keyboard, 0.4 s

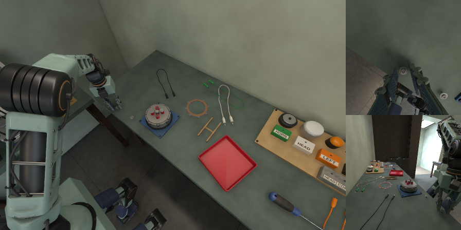R -368 656 489, 0 100 0, 98 0 22, 29. Base. Camera 689, -7 84 53, 100 9 0

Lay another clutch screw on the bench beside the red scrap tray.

> d2 r19 s1 e1
